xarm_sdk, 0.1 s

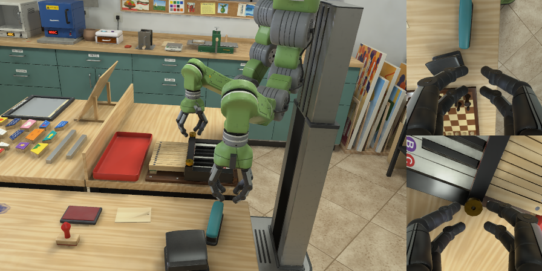R 386 55 84, 0 0 -100, 93 36 0, 39, tips 18 -28 146, 18 27 147, -18 23 145, -18 -23 145. L 264 585 172, 0 0 -100, -100 10 0, 18, tips 19 17 147, 18 -17 146, -18 -17 146, -18 17 146. Base. Camera 345 1278 677, -1 -90 -45, -100 -2 6
right.set_servo_cartesian([386.0, 55.4, 84.2, 179.9, 0.1, 111.4])
right.set_gripper_position(263)
right.move_thumb(18.0, -28.3, 146.1)
right.move_index(18.4, 26.7, 146.8)
right.move_middle(-18.4, 23.3, 145.1)
right.move_ring(-18.4, -22.9, 145.0)
left.set_servo_cartesian([264.4, 584.9, 171.6, 179.9, -0.1, -95.5])
left.set_gripper_position(124)
left.move_thumb(18.6, 17.3, 146.6)
left.move_index(18.4, -17.2, 146.3)
left.move_middle(-18.4, -17.4, 146.3)
left.move_ring(-18.4, 17.3, 146.1)
base.move(0.0, 0.0, 0.0)

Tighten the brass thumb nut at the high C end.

right.set_servo_cartesian([386.0, 55.4, 84.3, 179.9, 0.1, 111.4])
right.set_gripper_position(254)
right.move_thumb(18.2, -27.0, 146.2)
right.move_index(18.4, 26.6, 146.7)
right.move_middle(-18.4, 26.8, 146.1)
right.move_ring(-18.4, -26.7, 146.0)
left.set_servo_cartesian([264.3, 584.8, 171.7, 179.9, 0.0, -95.5])
left.move_thumb(18.6, 17.6, 146.5)
left.move_index(18.4, -17.7, 146.2)
left.move_middle(-18.4, -17.4, 146.2)
left.move_ring(-18.4, 18.1, 146.3)
base.move(0.1, -0.1, 0.0)
